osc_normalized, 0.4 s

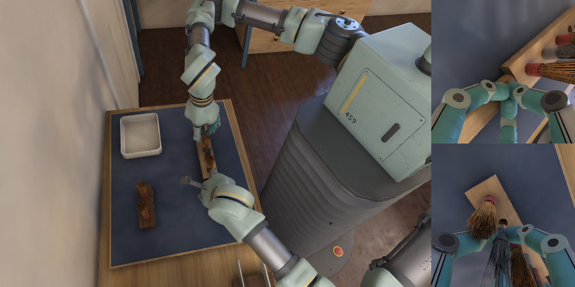R 406 -258 74, -3 1 -100, -28 96 2, 11, tips 0 -15 147, 10 6 146, -12 6 145. L 448 -104 40, -15 -57 -81, -23 -78 59, 2, tips 0 12 148, 6 3 142, -7 4 142. Base. Camera 627 188 756, -29 -48 -83, -89 45 5

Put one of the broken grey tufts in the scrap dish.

[0.028, -0.009, 0.007, 0.000, 0.000, 0.000, 1.00, 0.000, 0.000, 0.000, 0.001, -0.008, 0.006, -0.006, -0.006, 0.006, 0.000, 0.000, 0.000, 0.000, 0.000, 0.000, 1.00, 0.000, 0.000, 0.000, 0.007, -0.008, -0.001, -0.007, -0.002, 0.002, 0.000, 0.000, 0.000]
